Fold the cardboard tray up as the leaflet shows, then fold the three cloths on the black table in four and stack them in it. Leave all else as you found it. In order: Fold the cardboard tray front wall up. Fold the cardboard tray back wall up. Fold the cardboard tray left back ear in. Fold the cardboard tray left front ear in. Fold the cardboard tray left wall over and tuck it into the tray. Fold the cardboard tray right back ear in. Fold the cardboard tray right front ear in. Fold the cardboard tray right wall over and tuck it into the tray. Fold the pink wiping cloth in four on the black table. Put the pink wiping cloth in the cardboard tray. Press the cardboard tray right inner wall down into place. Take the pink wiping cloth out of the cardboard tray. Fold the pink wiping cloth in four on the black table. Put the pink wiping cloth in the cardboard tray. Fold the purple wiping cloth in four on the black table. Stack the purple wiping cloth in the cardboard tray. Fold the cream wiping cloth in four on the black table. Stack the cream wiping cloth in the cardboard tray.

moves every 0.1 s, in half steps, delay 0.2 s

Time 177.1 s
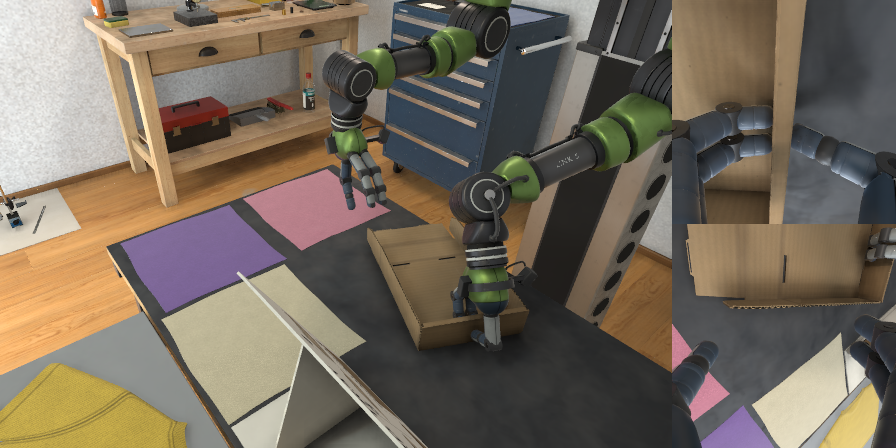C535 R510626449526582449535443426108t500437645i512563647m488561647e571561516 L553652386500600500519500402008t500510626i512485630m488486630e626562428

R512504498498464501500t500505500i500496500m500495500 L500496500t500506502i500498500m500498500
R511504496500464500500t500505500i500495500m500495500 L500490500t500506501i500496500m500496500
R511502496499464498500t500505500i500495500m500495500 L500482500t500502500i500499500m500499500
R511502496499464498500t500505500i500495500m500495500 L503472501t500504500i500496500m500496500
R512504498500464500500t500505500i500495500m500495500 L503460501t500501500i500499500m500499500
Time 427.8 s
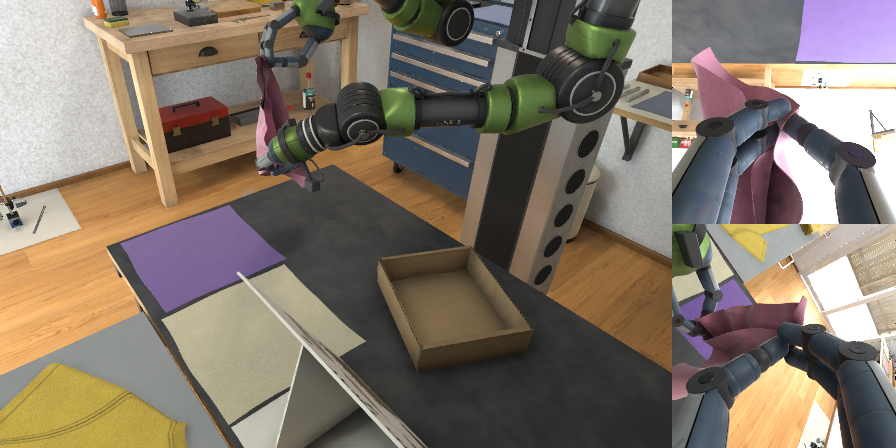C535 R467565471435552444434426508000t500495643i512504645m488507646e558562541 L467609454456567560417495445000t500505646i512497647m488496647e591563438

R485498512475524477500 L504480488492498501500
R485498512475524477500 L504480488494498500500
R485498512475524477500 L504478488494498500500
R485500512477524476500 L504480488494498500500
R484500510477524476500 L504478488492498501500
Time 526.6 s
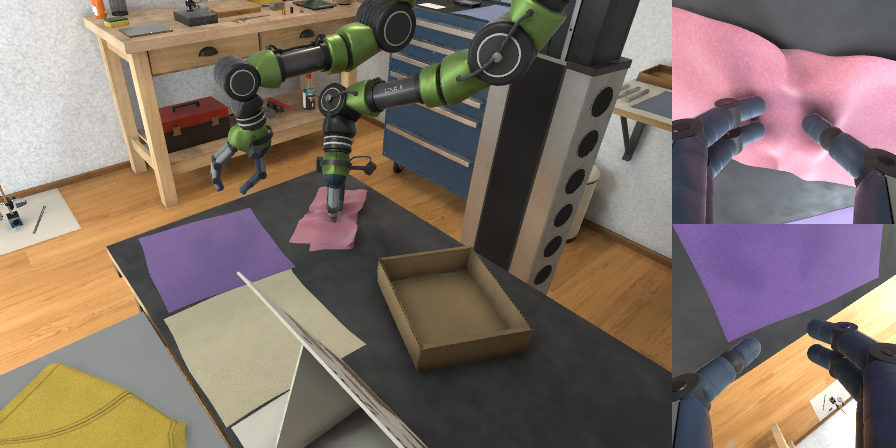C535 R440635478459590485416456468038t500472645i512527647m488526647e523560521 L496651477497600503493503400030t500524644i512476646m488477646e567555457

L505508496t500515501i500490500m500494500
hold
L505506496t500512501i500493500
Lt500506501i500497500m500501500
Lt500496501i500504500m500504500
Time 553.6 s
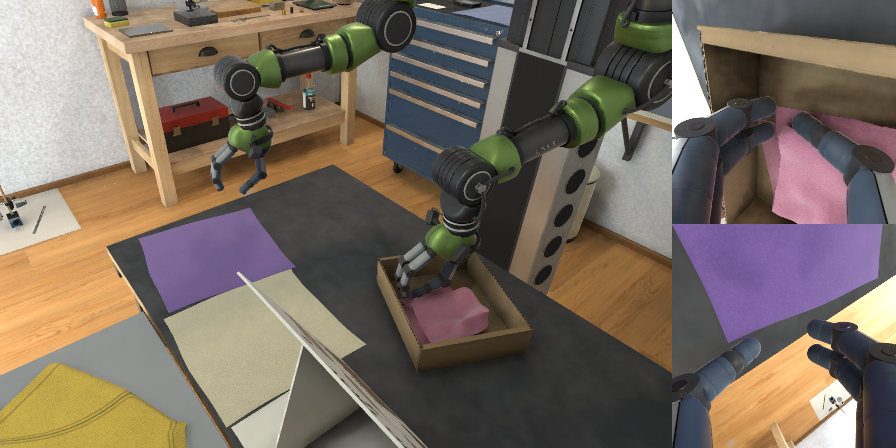C535 R440635478459590485416456468038t500472645i512527647m488526647e522560521 L531648411449585488583553519013t500515645i512485646m488486647e619561446

L492500494
Lt500502501
hold
hold
hold
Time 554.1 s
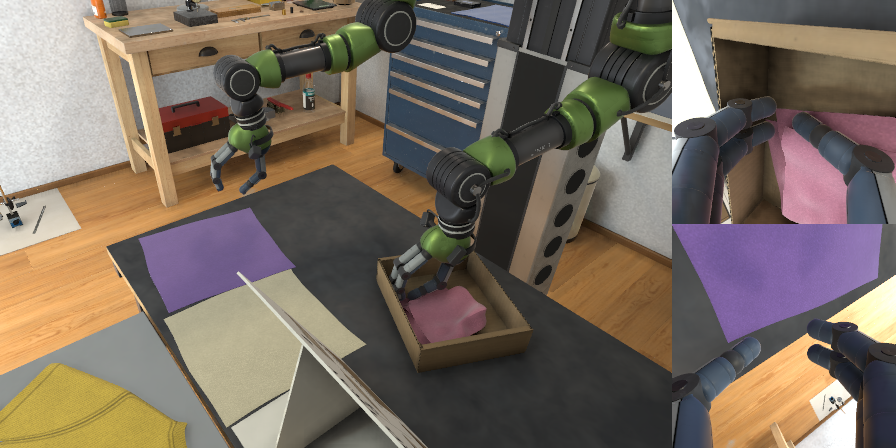C535 R440635478459590485416456468038t500472645i512527647m488526647e522560521 L529648409449585488583553519013t500516645i512485646m488486647e617562446

hold
L503496501
L503490501
L503482501t500501501
L503476501i500499500m500499500
L505468502t500500499
L508460506i500498500m500498500
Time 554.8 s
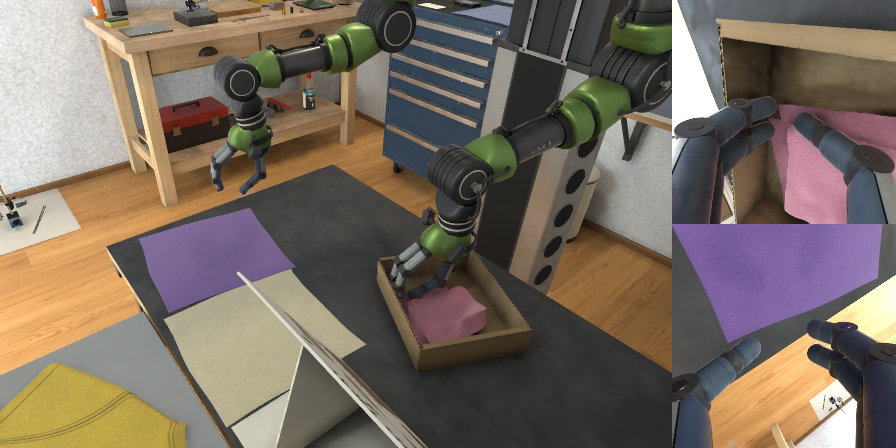C535 R440635478459590485416456468038t500472645i512527647m488526647e522560521 L529647409449585488583553519014t500517646i512485646m488486647e617562446

L509448507i500499500
L512442509t500501500i500498500m500498500
L510438509i500499500
L510442509t500502500i500498500m500498500
L506452511
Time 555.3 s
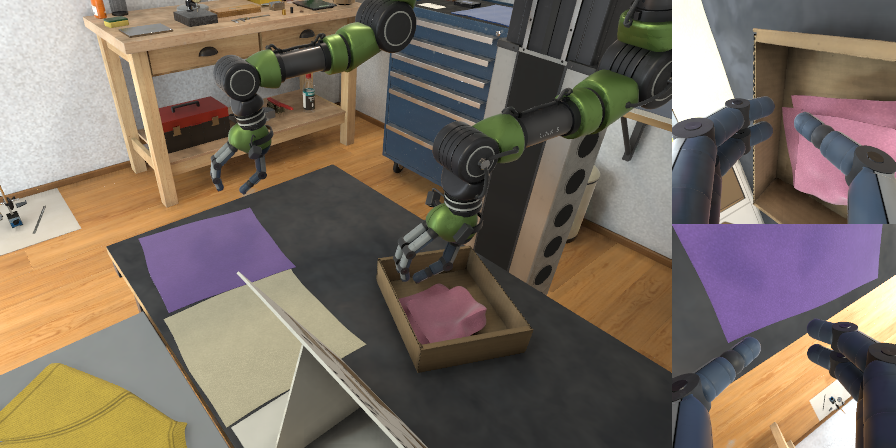C535 R440635478459590485416456468038t500472645i512527647m488526647e523560521 L530637410449585488583553519017t500517645i512483646m488484647e621561447

L501464510t500502500i500498500m500498500
L491480512t500502500
L476490515t500503500i500498500m500498500
L452498519t500502500
L432498524t500502500i500497500m500497500
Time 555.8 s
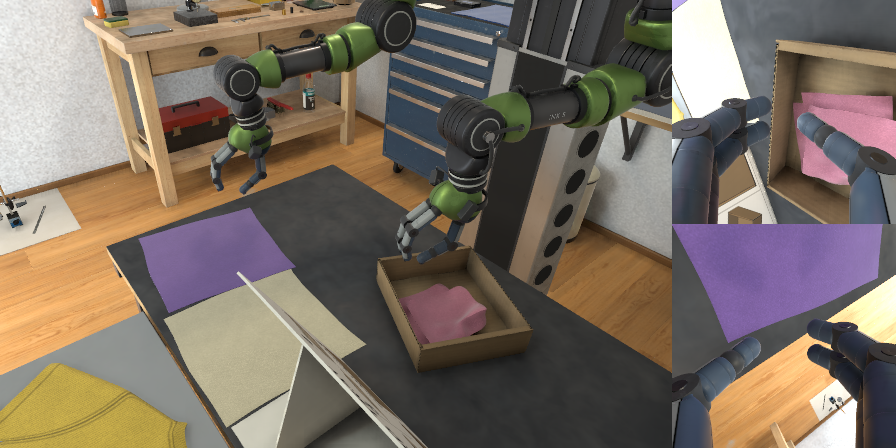C535 R440635478459590485416456468038t500472645i512527647m488526647e522560521 L530628412449585488583553519022t500520645i512481647m488481647e624560448

L411500532i500498500
L400498536t500502500i500497500m500497500
L391498539
L390498537t500503500i500498500m500498500
L394498536t500502500
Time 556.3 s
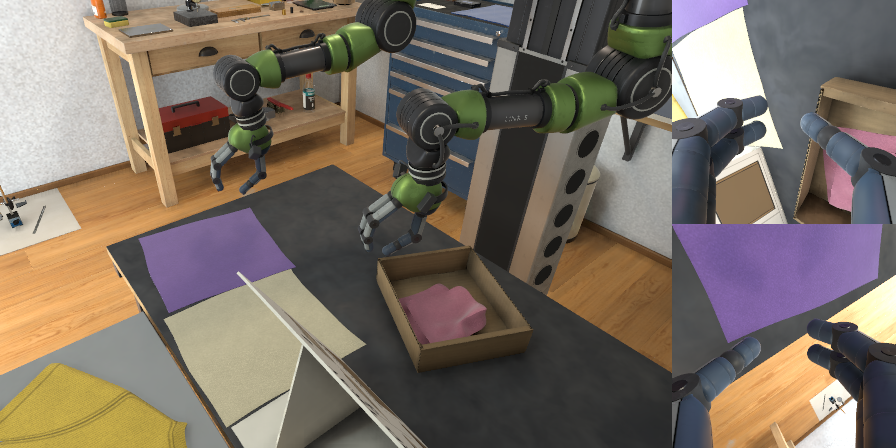C535 R440635478459590485416456468038t500472645i512527647m488526647e522560521 L513628418449585488583553519028t500523646i512478647m488478647e613563441

L400498536t500502500i500498500m500498500
R502500499 L408500533
R501502497 L413504531502498499500t500501500
R501506496 L413512529i500499500
R498510494 L413518529502496499500t500501500i500499500m500499500
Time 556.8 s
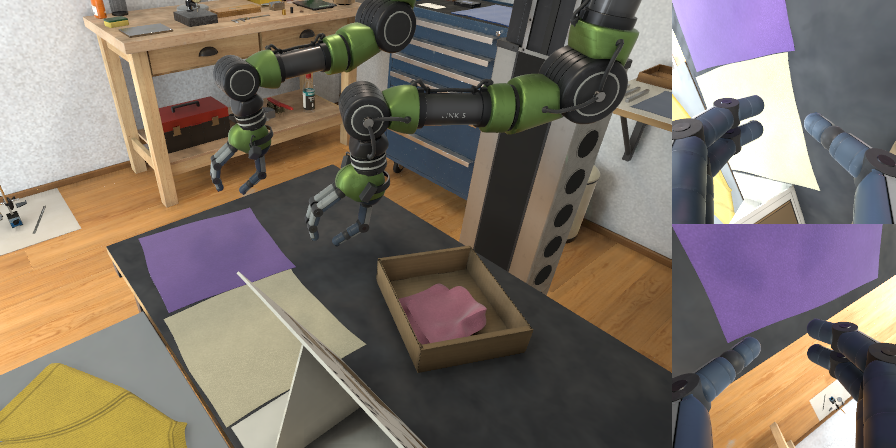C535 R440635478459590485416456468038t500472645i512527647m488526647e523560521 L491629426449585488583553519033t500526646i512476647m488476647e593563438

R497514492 L413524531t500501500
R497516492 L417526530500496500500t500502500i500499500m500498500
R499516492 L425530527t500501500i500499500
R500518494 L436530523500496500500t500501500i500498500
R500518494 L453530517
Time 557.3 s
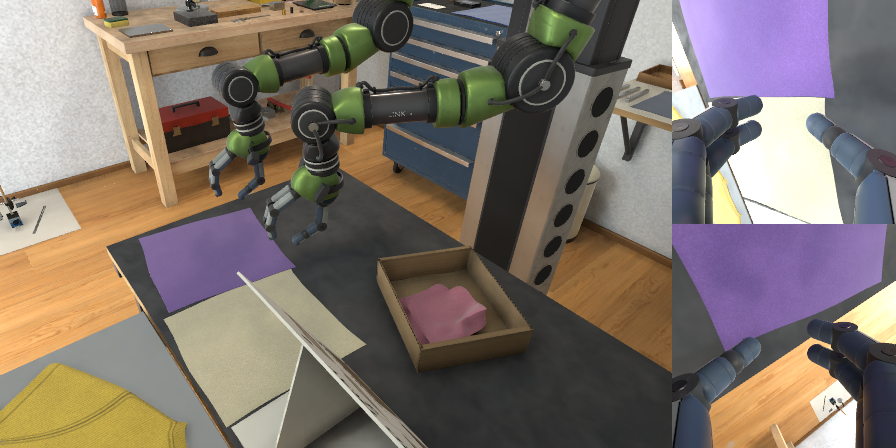C535 R439638476459590485416456468038t500472645i512527647m488526647e521560520 L472634432450585487583552522036t500527646i512474647m488474647e572559437

R501518496 L468526511502496499500i500499500
R501516497 L485524505
R502516499 L494522502
R502516499 L500522500
R502516499 L503522501
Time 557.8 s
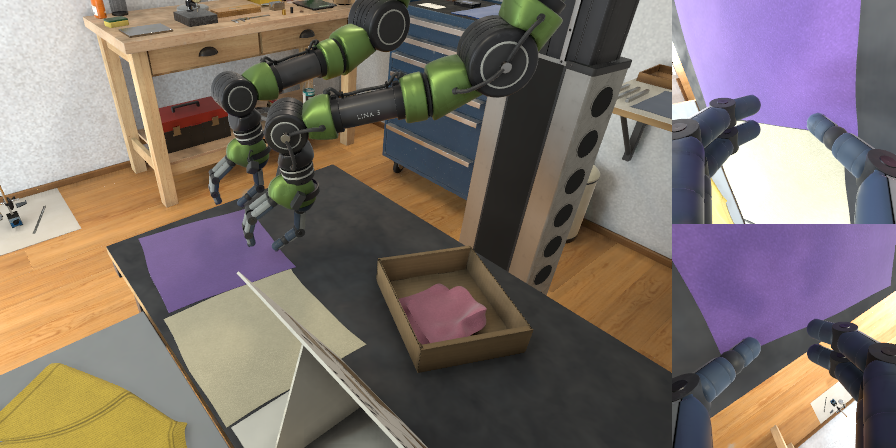C535 R439642475459590485416456468038t500472645i512527647m488526647e519559519 L463640435451586486582551524037t500528646i512473647m488473647e558553438

R504518501 L502520499
R503518501 L504520499
hold
R502504499 L504506501
hold
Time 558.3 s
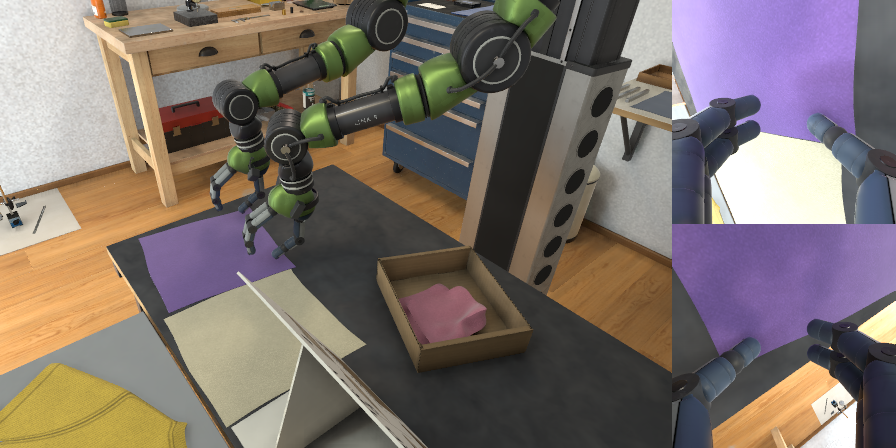C535 R439646475459590485416456468038t500472645i512527647m488526647e518559518 L463645435450586486582551524037t500528646i512473647m488473647e555551438

hold
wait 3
R503502501 L502502499
R503506501 L502506499
R503510501 L502510499
R502510499 L502510499
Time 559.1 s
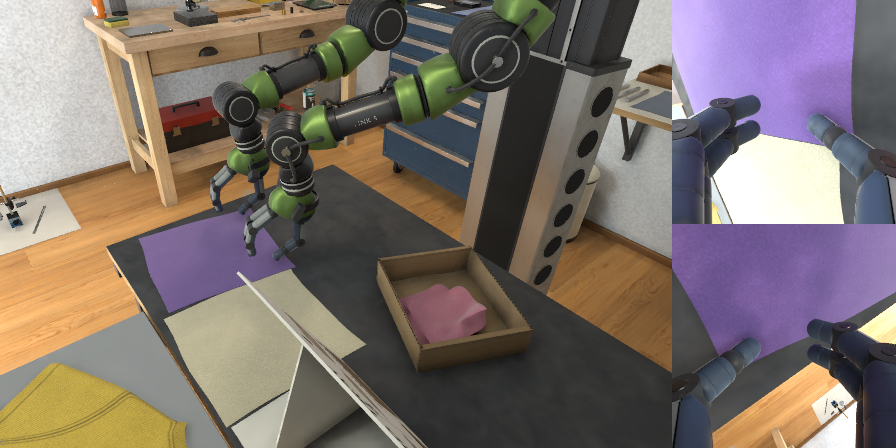C535 R439647475459590485416456468038t500472645i512527647m488526647e518558518 L463646435450586486582551524037t500528646i512473647m488473647e554551438

R502506499 L502506499
hold
hold
Lt500501500
Rt500498501 L503500501
R501500502 L501500502
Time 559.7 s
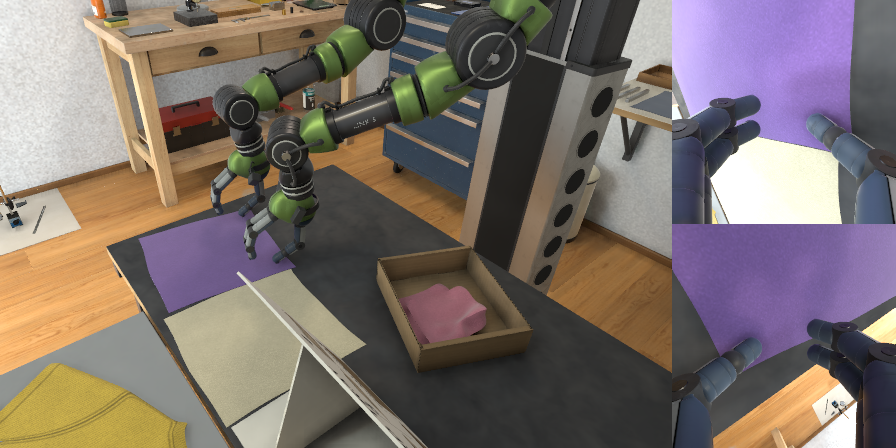C535 R439648475459590485416456468036t500473645i512527647m488526647e517558517 L463647435450586486582551524037t500527645i512473647m488473647e552550438

R504500505 L502502506
R505502509t500497501 L505502507
R511502513 L511502513t500502501
R515504518 L516502515t500503501
R521506522 L520504520
R525508523t500496501 L521506522t500505501
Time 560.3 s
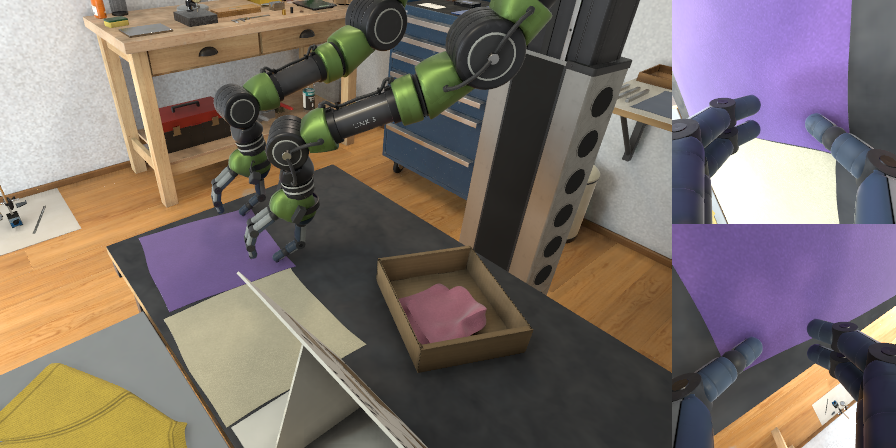C535 R439648476459590485416456468036t500473645i512527647m488526647e517558518 L463648436450586486582551524036t500526645i512473647m488473647e553550439

R528508524t500495501 L523510524
R528510524t500494501 L525510523t500506501
R528512526t500493501 L527512522t500507501
R528512526t500491502 L528512524t500509502
R533514527t500490502 L531514527t500511502
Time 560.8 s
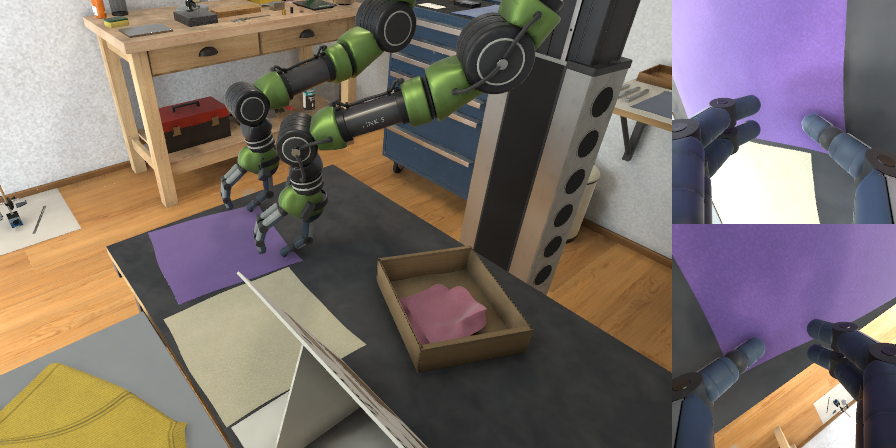C535 R444649481459590485416456468033t500476645i512527647m488526647e523560521 L467648441450586486582552524033t500523644i512473647m488473647e557553440

R536514530t500488503 L533514528t500513503
R540516530t500487503 L538518529t500514503
R541518532t500485503 L542520529t500516504
R544520533t500483503 L544522529t500518504
R546522534t500481504 L545522531t500521504
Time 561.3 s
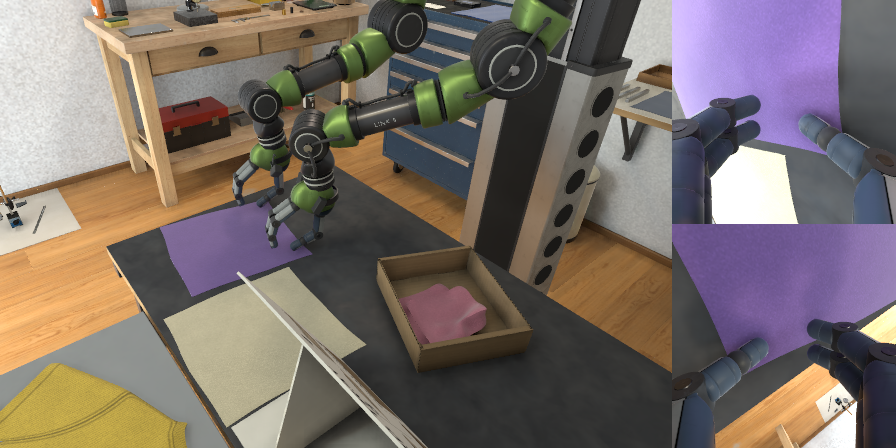C535 R450649486459590485416456468030t500479644i512527647m488526647e529562525 L472649446450585486582552524030t500520643i512473647m488473647e563555442

R547522536t500478504 L545524531t500524505
R549524538t500476504 L547526532t500527505
R549524538t500473504 L549528531t500530505
R549526536t500471505 L549528531t500533505
R546526534t500469505 L549530529t500536505
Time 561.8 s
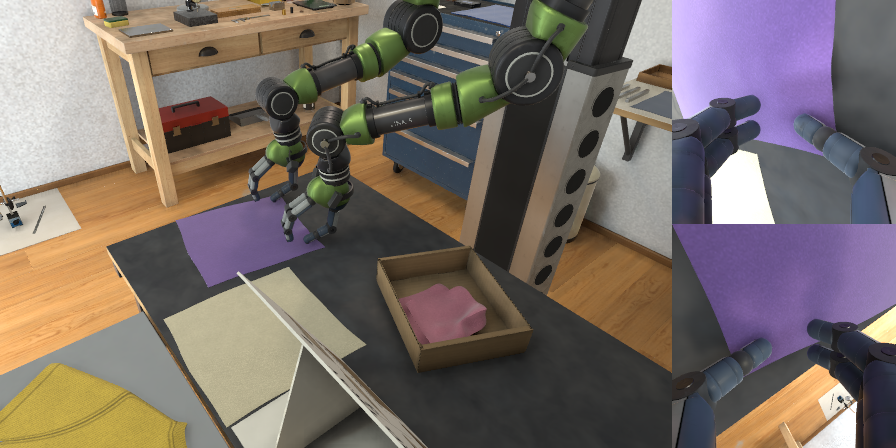C535 R457650492458590485416455468028t500482643i512527647m488526647e538563530 L480650453449585486582552524026t500516642i512473647m488473647e570558443

R546528534t500467505 L548532527t500538505
R546528534t500464505 L547532526t500541504
R546528534t500462505 L547532526t500544504
R544528535t500460504 L547534526t500545503
R544528535t500459504 L547534526
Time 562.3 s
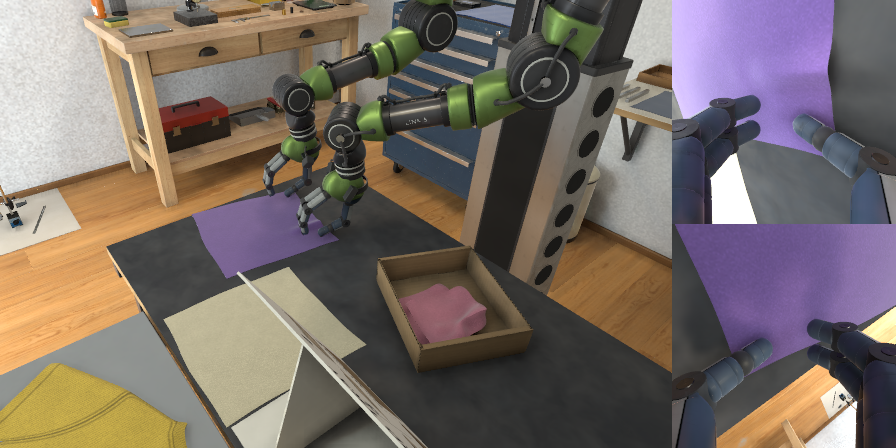C535 R465650498458589485416455468027t500482642i512527647m488526647e546563534 L487650459449585486581553524026t500516642i512473647m488473647e577560444

R544530535t500458503 L549534523
R546530533 L549534523
R546530533 L546534522
R546530533t500458503 L546534522
R546530533 L546534522
